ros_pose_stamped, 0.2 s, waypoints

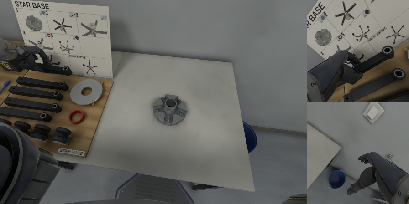R 463 -426 315, 0 0 -100, 100 0 0, 96, tips 15 -12 123, 21 106 124, 4 106 125, -13 107 122, -28 104 102. L 510 579 77, 0 0 -100, -100 -1 0, 19, tips 15 -31 124, 24 -64 125, 6 -65 124, -10 -42 57, -22 -41 52. Base. Head 9 58. Camera 101 12 571, 52 8 -85, 16 -99 0
right_pose: {position: {x: 0.4628, y: -0.4259, z: 0.3148}, orientation: {x: 0.707, y: 0.707, z: -0.002, w: 0.001}}
right_gripper: {position: 0.0960}
right_thumb: {thumb_x: 0.0149, thumb_y: -0.0120, thumb_z: 0.1231}
right_index: {index_x: 0.0211, index_y: 0.1056, index_z: 0.1242}
right_middle: {middle_x: 0.0040, middle_y: 0.1063, middle_z: 0.1253}
right_ring: {ring_x: -0.0125, ring_y: 0.1067, ring_z: 0.1216}
right_little: {little_x: -0.0281, little_y: 0.1044, little_z: 0.1022}
left_pose: {position: {x: 0.5101, y: 0.5787, z: 0.0767}, orientation: {x: 0.712, y: -0.702, z: 0.000, w: 0.001}}
left_gripper: {position: 0.0192}
left_thumb: {thumb_x: 0.0151, thumb_y: -0.0306, thumb_z: 0.1237}
left_index: {index_x: 0.0245, index_y: -0.0644, index_z: 0.1249}
left_middle: {middle_x: 0.0063, middle_y: -0.0652, middle_z: 0.1245}
left_ring: {ring_x: -0.0104, ring_y: -0.0419, ring_z: 0.0568}
left_little: {little_x: -0.0217, little_y: -0.0410, little_z: 0.0515}
base: {forward: 0.0000, left: 0.0000, turn_left: 0.000}
head: {pan: 0.158, tilt: 1.012}

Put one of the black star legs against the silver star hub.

right_pose: {position: {x: 0.4627, y: -0.4266, z: 0.3145}, orientation: {x: 0.707, y: 0.707, z: -0.002, w: 0.001}}
left_pose: {position: {x: 0.5112, y: 0.5389, z: 0.0982}, orientation: {x: 0.711, y: -0.704, z: 0.000, w: 0.002}}
left_gripper: {position: 0.0053}
left_thumb: {thumb_x: 0.0194, thumb_y: -0.0669, thumb_z: 0.1064}
left_index: {index_x: 0.0203, index_y: -0.0441, index_z: 0.1169}
left_middle: {middle_x: 0.0054, middle_y: -0.0471, middle_z: 0.1154}
left_ring: {ring_x: -0.0103, ring_y: -0.0428, ring_z: 0.0558}
left_little: {little_x: -0.0211, little_y: -0.0405, little_z: 0.0517}
base: {forward: 0.0005, left: -0.0001, turn_left: 0.000}
